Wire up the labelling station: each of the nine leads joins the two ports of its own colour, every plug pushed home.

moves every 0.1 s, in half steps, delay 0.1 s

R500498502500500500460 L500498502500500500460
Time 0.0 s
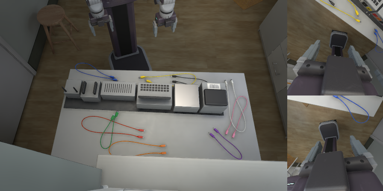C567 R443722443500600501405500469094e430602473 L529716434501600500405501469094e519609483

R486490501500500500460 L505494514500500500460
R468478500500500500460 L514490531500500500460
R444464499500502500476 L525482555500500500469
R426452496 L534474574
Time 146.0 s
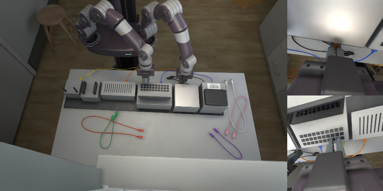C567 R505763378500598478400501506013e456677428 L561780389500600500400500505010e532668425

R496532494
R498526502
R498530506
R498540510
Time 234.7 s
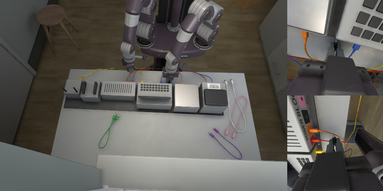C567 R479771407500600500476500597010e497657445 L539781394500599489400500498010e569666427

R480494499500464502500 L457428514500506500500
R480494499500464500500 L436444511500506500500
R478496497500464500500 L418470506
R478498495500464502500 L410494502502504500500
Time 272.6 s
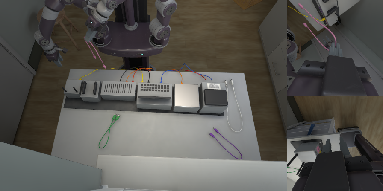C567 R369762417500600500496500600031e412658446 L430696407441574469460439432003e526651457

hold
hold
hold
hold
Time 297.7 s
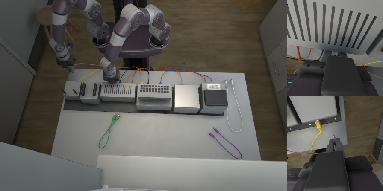C567 R386769406500599490400500505010e416657444 L452780389500600501400500505023e489673422

R507506486 L502478504
R513518471500498500500 L500454506
R512528467 L498432508
R507534472 L494422504498500500489
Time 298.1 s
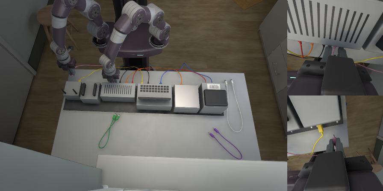C567 R387773401500600490400500504010e413659438 L452772389499600500400499505023e492669425

R503534478 L475424487490500502500
R501528484 L457436470484498505500
R502516492 L452470456486498503500
L460504452492498500500
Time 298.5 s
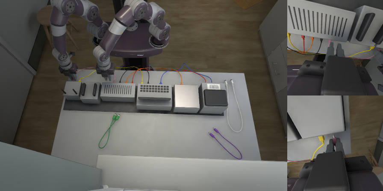C567 R388779397500599490400501504010e410663432 L444759384497600492400498505012e492667428

R502498500 L480530457498500498500
L496542468502500498500
L503540484502500498500
L502530498
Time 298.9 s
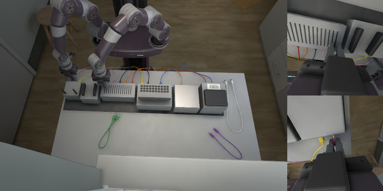C567 R388780397500599490400500504010e410663432 L441766377499600492400500504012e487673422

L502524506
L502528510
L503530512
hold
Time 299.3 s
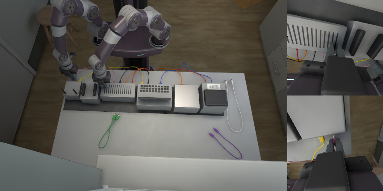C567 R388779397500599490400500504010e410663432 L441767376499600490400500504013e486674421

hold
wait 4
R498498502
hold
hold
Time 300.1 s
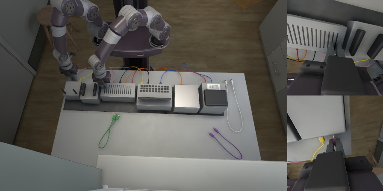C567 R388779397500599490400500504010e410663432 L441767376500600490400500504013e486674421

hold
R500498492
R499500486
R499500486
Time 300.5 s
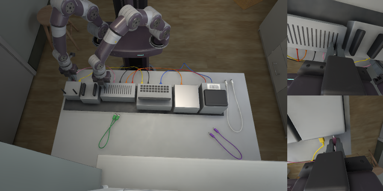C567 R388779396500599490400500504010e410663432 L441767376500600490400500504013e486674421

R499500488
R499498488498500500500
R499498488
R499498484
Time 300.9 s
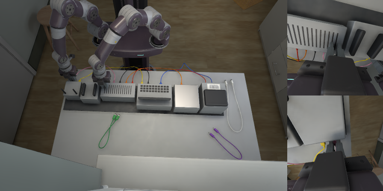C567 R388780394500599490400500505010e409664430 L441767376499600490400500504013e486674421

R499498480
R499498482
hold
hold
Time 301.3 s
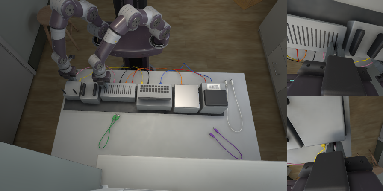C567 R387780393500600491400501505011e409664429 L441767376499599489400500505013e486674421

R499498480
R499498474
R498496468
R498496468
R498496468
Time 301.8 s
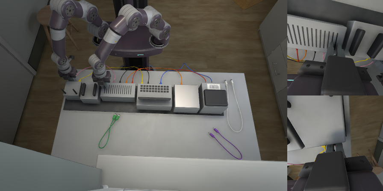C567 R387780392500600492400501505011e409664428 L441767377499599489400500505013e486674421

hold
hold
R496496464
R496496460
